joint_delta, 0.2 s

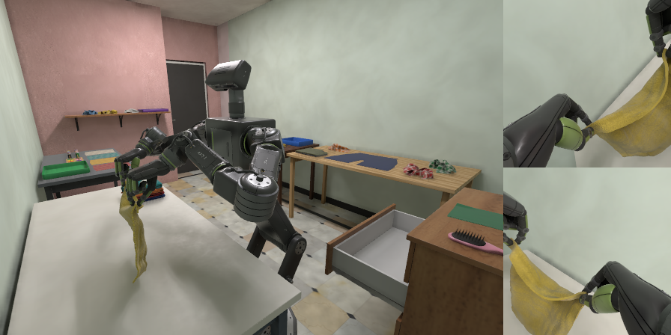R joints 66 51 -60 137 39 -76 73, 446 -97 1088, 27 29 -92, 93 15 32, 0, tips 15 41 125, 16 55 126, 6 45 63, -10 43 56, -22 42 51. L joints 73 47 -65 136 38 -90 64, 453 124 1089, 31 0 -95, -93 22 -30, 0, tips 15 -42 122, 17 -57 124, 6 -45 63, -10 -43 56, -22 -42 51. Torso joints 462. Base. Camera 566 848 1370, -56 -78 -27, -81 59 -2

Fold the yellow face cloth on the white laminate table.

R505503506496517501497500t505540477i509459474m500499501r500500500l500500500 L502495499513496485509500t505468482i506532481m500500500r500500500l501500500 B500500500
